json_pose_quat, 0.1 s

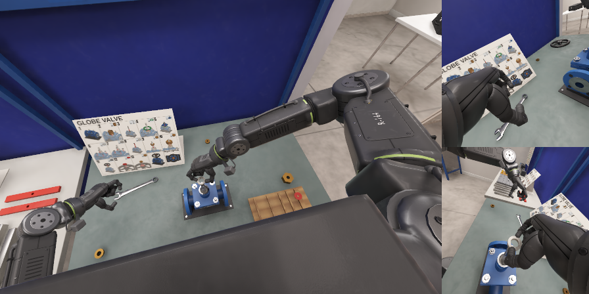R 322 6 264, -35 15 -93, 35 94 2, 14, tips 15 21 91, 14 56 92, 5 38 54, -9 36 49, -18 35 44. L 359 305 202, 0 -40 -92, -93 33 -14, 24, tips 14 -14 91, 13 -65 91, 6 -36 62, -8 -34 55, -18 -33 50. Base. Head -13 58. Camera 120 -14 796, 51 -12 -85, -23 -97 0
{"right": {"position": [0.322, 0.006, 0.264], "rotation": [0.186, -0.174, -0.966, -0.042], "gripper": 0.014, "thumb": [0.015, 0.021, 0.091], "index": [0.014, 0.056, 0.092], "middle": [0.005, 0.038, 0.054], "ring": [-0.009, 0.036, 0.049], "little": [-0.018, 0.035, 0.044]}, "left": {"position": [0.359, 0.305, 0.202], "rotation": [0.114, 0.553, -0.808, 0.168], "gripper": 0.024, "thumb": [0.014, -0.014, 0.091], "index": [0.013, -0.065, 0.091], "middle": [0.006, -0.036, 0.062], "ring": [-0.008, -0.034, 0.055], "little": [-0.018, -0.033, 0.050]}, "base": [0.000, 0.000, 0.000], "head": [-0.231, 1.014]}

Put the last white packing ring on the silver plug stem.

{"right": {"position": [0.324, 0.008, 0.259], "rotation": [0.187, -0.174, -0.966, -0.041], "gripper": 0.000, "thumb": [0.015, 0.024, 0.090], "index": [0.015, 0.051, 0.090], "ring": [-0.009, 0.035, 0.049]}, "left": {"position": [0.358, 0.304, 0.202], "rotation": [0.114, 0.553, -0.808, 0.167], "middle": [0.006, -0.036, 0.061], "ring": [-0.008, -0.034, 0.056]}, "head": [-0.230, 1.013]}
